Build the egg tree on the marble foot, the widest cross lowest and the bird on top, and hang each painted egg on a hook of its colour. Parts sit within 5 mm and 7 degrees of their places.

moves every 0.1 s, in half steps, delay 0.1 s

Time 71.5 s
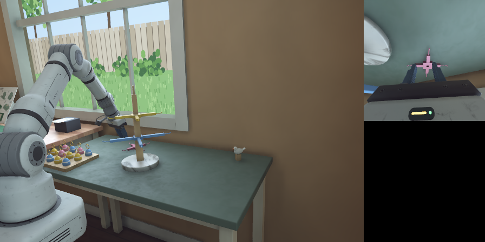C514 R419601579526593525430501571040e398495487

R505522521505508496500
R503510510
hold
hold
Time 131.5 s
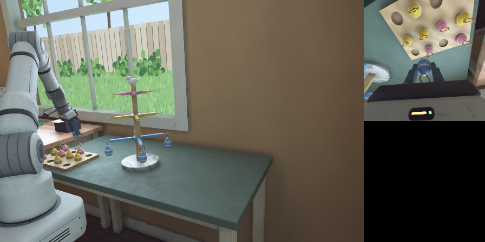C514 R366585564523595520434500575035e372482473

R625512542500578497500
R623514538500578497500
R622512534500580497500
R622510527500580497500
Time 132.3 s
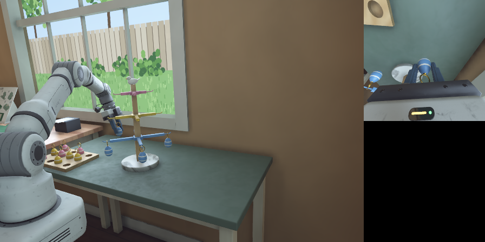C514 R416590577530594486541500591035e393508495

R572512499500538500500
R548510497500524500500
R528504494500512500500
R512502496
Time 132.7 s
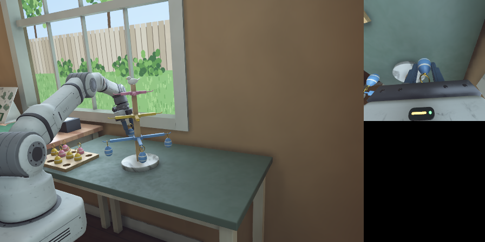C514 R430593577525594479562501578035e403519499

hold
hold
R500498500
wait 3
R506500495500500497500
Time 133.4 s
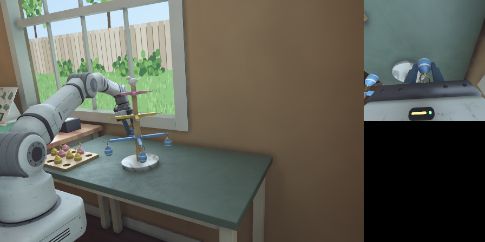C514 R431593577525594479563501578035e404520499

R513502490
R518502484
R519502481
R516506478
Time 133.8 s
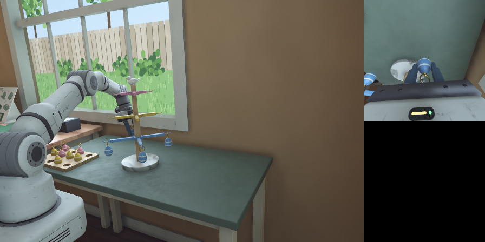C514 R434593575526594479563500578035e404517498

R512508476
R508512477
R506512478
R505514479
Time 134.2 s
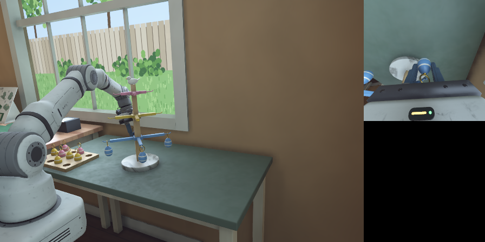C514 R436595570527594479563500578035e406512496

R504512485500502500517
R501506492
hold
hold
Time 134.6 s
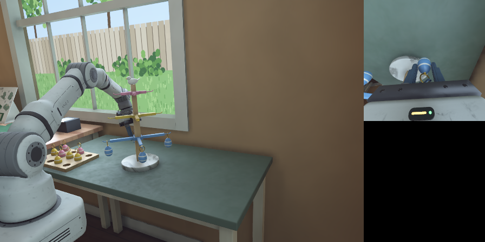C514 R437597568526594479563500577041e406510494

hold
hold
hold
hold
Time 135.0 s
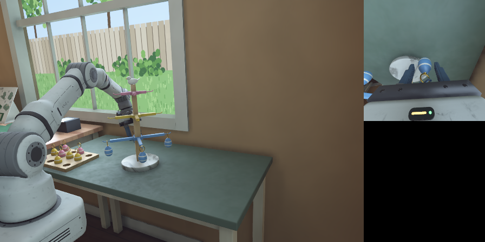C514 R437597567526594479563500577052e406510494

R497488502
R494474505
R487454510
R482442513
R481444514500496500500
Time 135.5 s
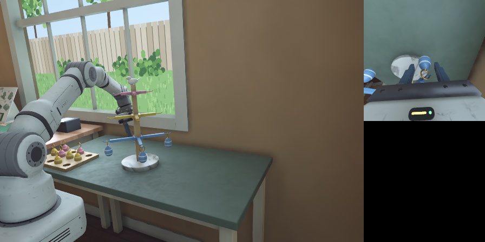C514 R435592568526594479563500577052e406509494

R480454510500494500500
R476462505500488500500
R470468503500482500500
R462474499500474500500
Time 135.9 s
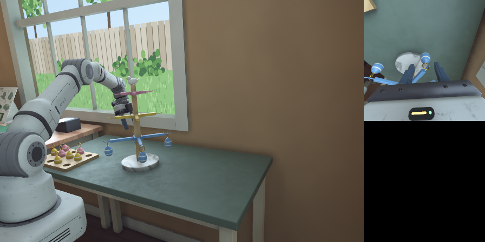C514 R431582571527594480560500580052e403506493

R452480496500466500500
R437488489500454500500
R423496483500444500500
R406508470500434500500
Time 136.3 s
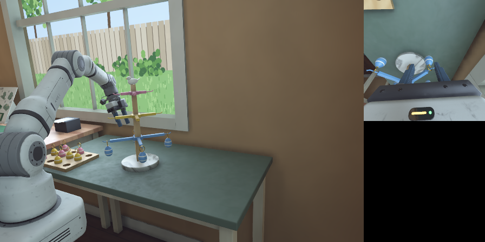C514 R421578570531594487538500592052e396497488

R394520461500426500500
R387530452499422498500
R389536448499422498500
R391540444500422500500
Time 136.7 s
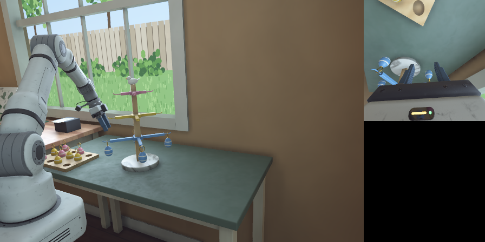C514 R400582562535594504487500599052e386484478

R393540442502422499500
R398538443502426499500
R408534449502432499500
R425530456500444500500
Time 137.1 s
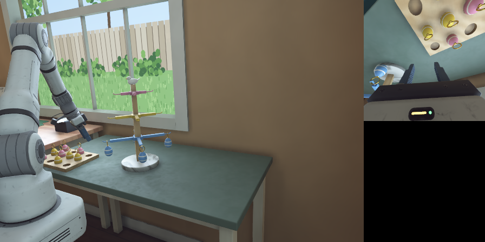C514 R378591550528593523436500577052e377476467

R441524464500458500500
R461516477500472500500
R475508486500482500500
R488504494
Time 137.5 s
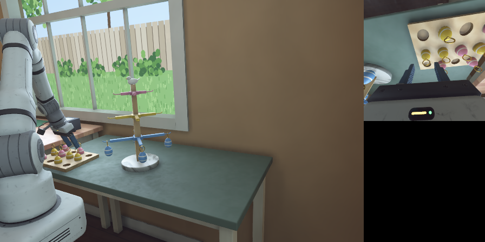C514 R365596542520593532415501552052e372474463

hold
hold
hold
hold
R502508503501500502500
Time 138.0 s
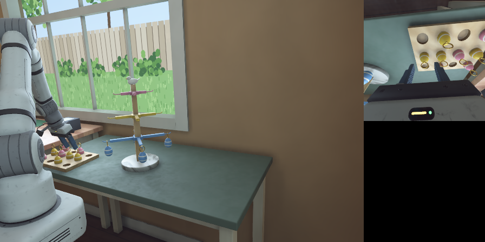C514 R363596541519593532413501549052e372473463

R505520506
R508538514
R511550522500502500500
R514558522
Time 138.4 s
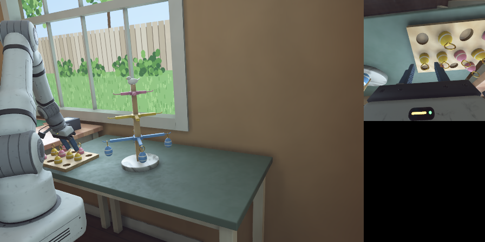C514 R364600543518593533413500549052e372476466

R511554519
R508540511
R504524509
hold
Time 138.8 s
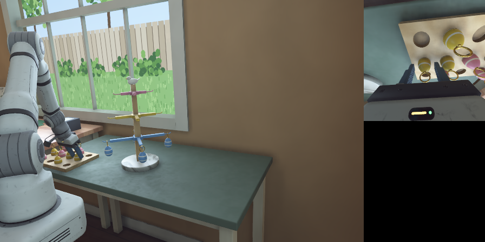C514 R367611547519593532413500550052e371483474

hold
hold
R500500497500500500479
hold
R500500500
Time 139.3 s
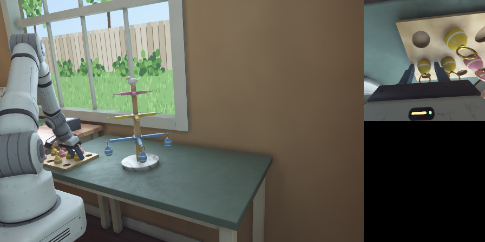C514 R367613547519593533413500550052e371484475

hold
hold
hold
hold
R500500500500500500494
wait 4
R500486500
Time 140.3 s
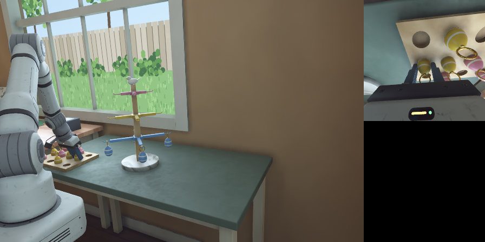C514 R367613547519593533413500550035e371484475

R502472499
R506458495500504500500
R514448489500510500500
R529432476500520500500
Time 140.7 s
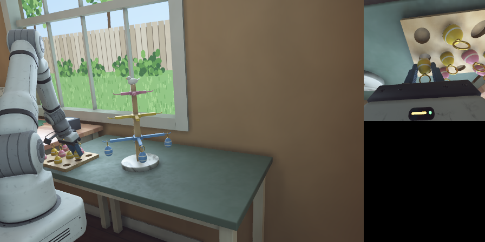C514 R368606547519593532414500551035e372481472

R547418463500530500500
R562408452500540497500
R570404446500548497500
R576406444499550498500
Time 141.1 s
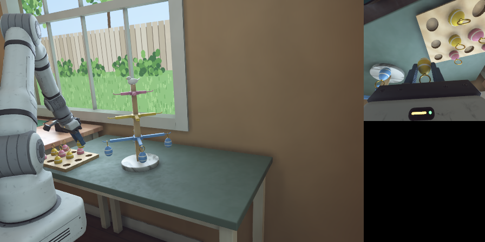C514 R378589539527592528428500570035e377471461

R584412445498548501500
R592424452498546501500
R596434459499544498500
R589452469499536498500
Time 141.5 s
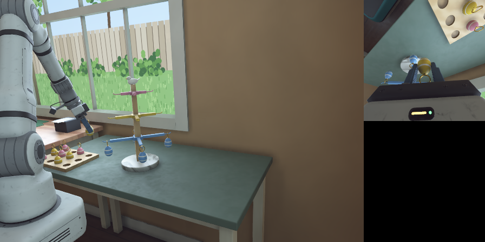C514 R396572528533593517456499590035e385462446

R575468480499528498500
R554484490499516498500
R535494497500508500500
R517498500
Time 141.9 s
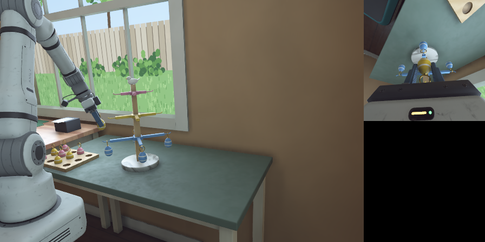C514 R410566524536593511472500596035e390460441

hold
hold
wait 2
R508504504
R518508507499500498500
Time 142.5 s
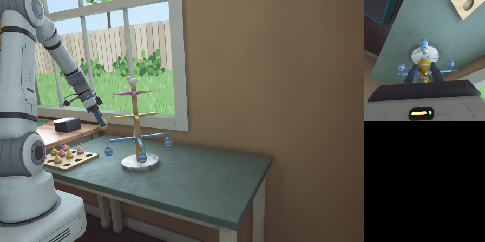C514 R411566525536593511472500596035e391460441

R526510508
R529512509
R530514507
R529516509
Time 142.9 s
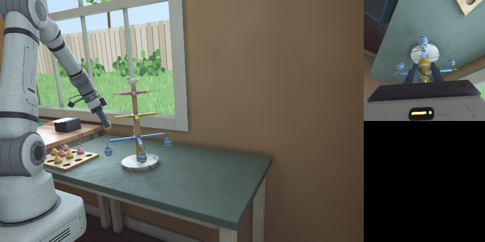C514 R416568526536593510472500596035e392461444

R525514507
R519514506502500499517
R510508503
R503502500
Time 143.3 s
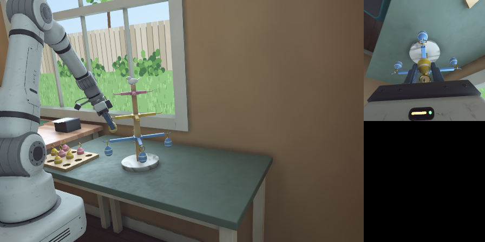C514 R421571528537592510472500596035e394462447

hold
hold
R500500500
hold
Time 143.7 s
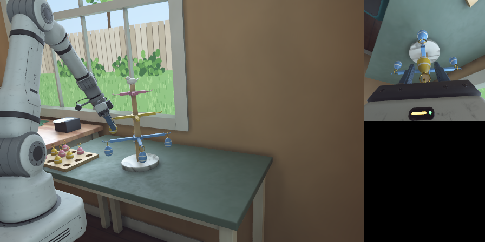C514 R422571528537592510472500596052e394462447

hold
R496490498
R490478497
R485460496
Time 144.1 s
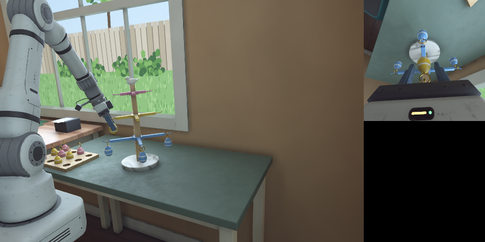C514 R421571528537592510472500596052e394462447

R479452495
R476454498
R468468501
R449482508498496501500
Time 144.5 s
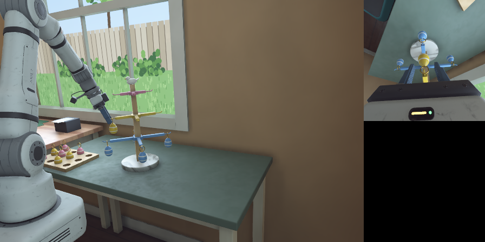C514 R417562527537592511472500596052e393460442

R426492515498492501500
R404506521500490500500
R391520528501488502500
R389538535500486503500
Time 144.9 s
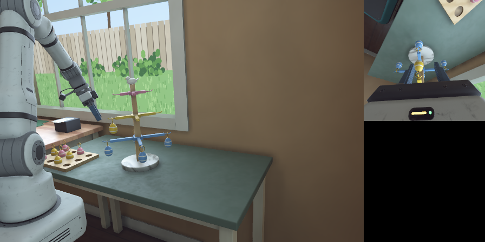C514 R403560529536592512468500595052e388460442

R396552537498484501500
R401566538500480500500
R407572539501478502500
R411574541501478502500
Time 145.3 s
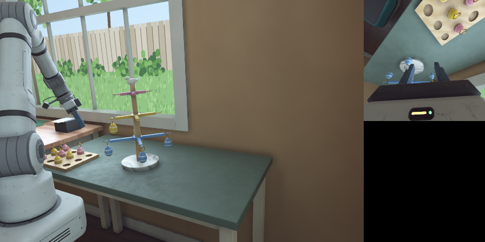C514 R381570537534593516457501590052e379465452

R409574542501478502500
R411570541501478502500
R417564536501480502500
R433556530501484502500
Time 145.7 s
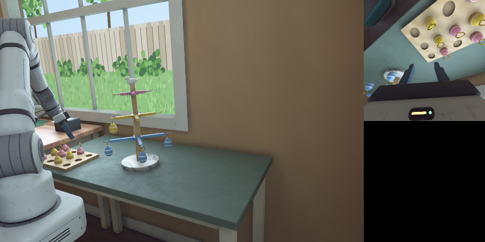C514 R362585545531593521444500583052e369475464

R447546522500486500500
R465530516
R478516511501494502500
R491508504
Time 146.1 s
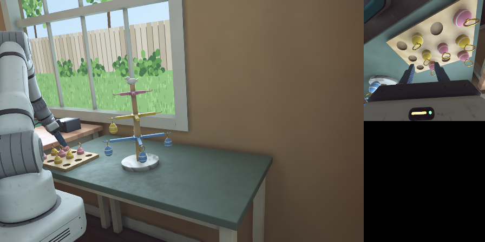C514 R350595550529593524436501577052e362483470

hold
R500500500
hold
hold
hold
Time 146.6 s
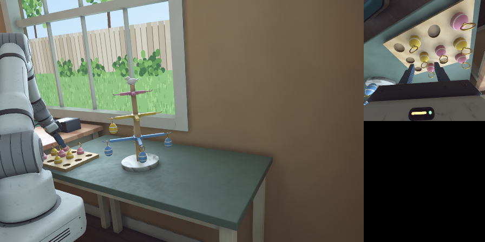C514 R348596551528593524435500576052e361483471

R504508502
R506520505
R513538510
R518552514
R520556513
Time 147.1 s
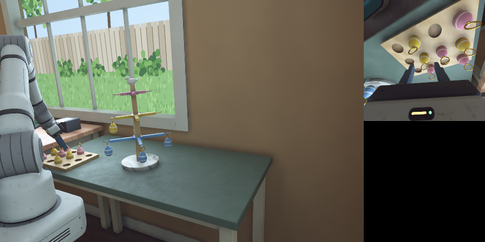C514 R350600552528593524435500576052e361485473

R517552513
R512538509
R508524507
R504510502
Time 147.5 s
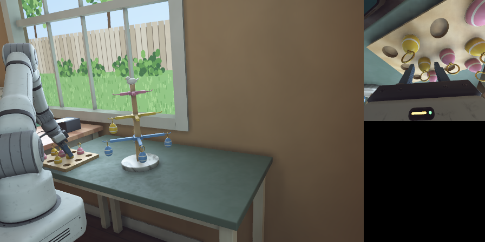C514 R353611554528593524435500576052e361492479

hold
R500500500
R500500500500500500479
hold
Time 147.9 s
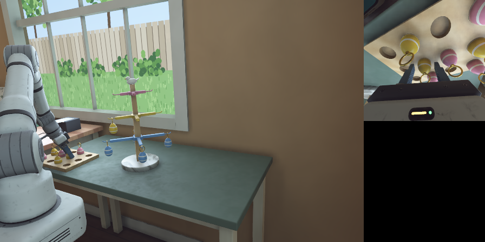C514 R354612555528593524435500576052e361492479

hold
hold
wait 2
R499500498500500500494
hold
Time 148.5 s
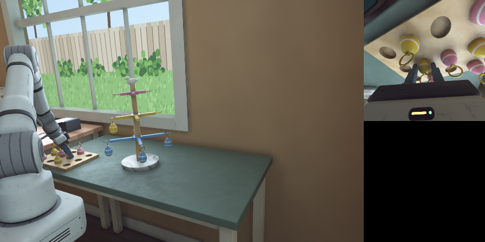C514 R354612555528593524435500576034e361492479

hold
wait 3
R500488500
R500476500
R505464496498498501500
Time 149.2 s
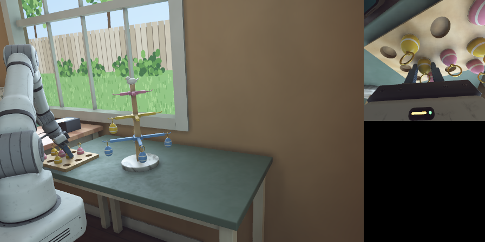C514 R354611555528593524435500576034e362492479

R514460492497494502500
R532452479495486504500
R547444466493476508500
R566438451490468510500
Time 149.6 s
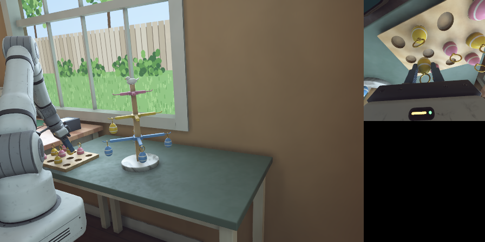C514 R358602552525594524430500571034e365486475

R579434442487464510500
R585432437487462510500
R587432433486460508500
R590434433486460505500
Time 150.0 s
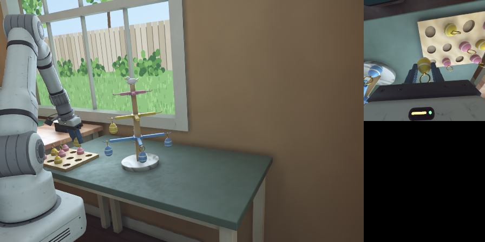C514 R375588540512597521413500550034e379471462

R590438433488460504500
R591438435490460503500
R593438434491462502500
R596440434493464500500
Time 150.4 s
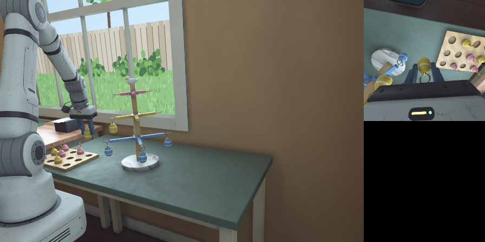C514 R394575526503599516403500523034e390461446

R597442436497464500500
R598442437502466499500
R599442439503468498500
R600442441504472499500
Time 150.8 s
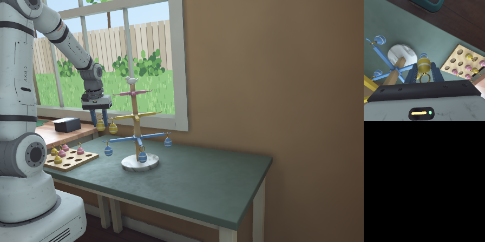C514 R414563513499599516400499498034e396456429

R603444444504472499500
R605446450504468499500
R607450460503464500500
R609462482503460500500
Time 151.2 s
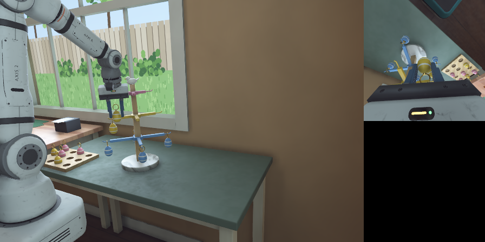C514 R435551502495598520403500475034e398454418

R607476503504456502500
R601494529507448502500
R597508550508442504500
R590524571506438505500
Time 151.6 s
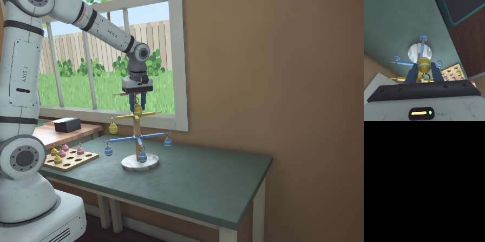C514 R456547505486597520417499444034e407456425

R582534584506436505500
R572542594508434507500
R564544597508436507500
R555546591506442508500
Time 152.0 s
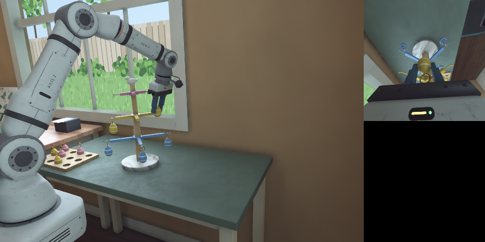C514 R473554523472595514452499412034e427469446

R545544584503450508500
R531538572503458508500
R518534559504466505500
R506524538502478503500
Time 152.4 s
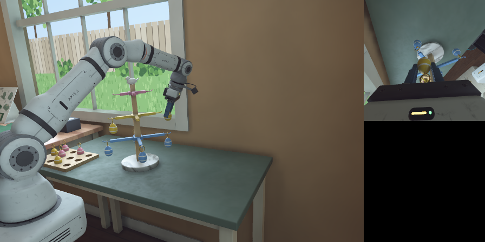C514 R481563539464593504485499401034e442491465

R497514522501488502500
R496504511
hold
hold
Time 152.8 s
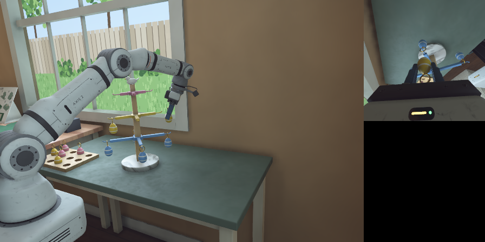C514 R481566544463593502493499400034e445500471

hold
R500500500
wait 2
R493500500
R483502500
R474502499
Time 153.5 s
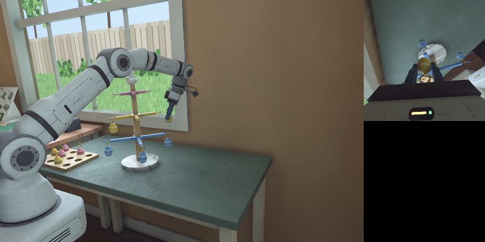C514 R480566544462593502493499400034e445500471

R473502497
R472504496
R472508496
R472512493
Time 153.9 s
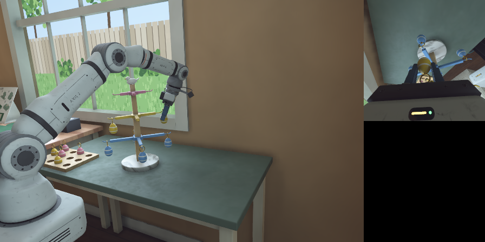C514 R475567543463593502493500400034e441495470

R477512492
R481512494
R485512496503500500518
hold
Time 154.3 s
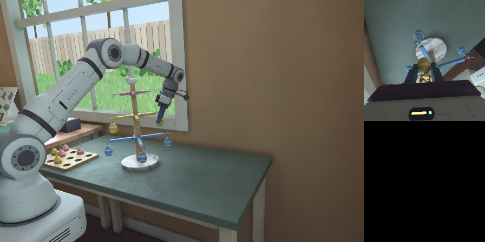C514 R470570542462593502493500400034e439492469

R498500497500500500500
hold
R500500500
hold
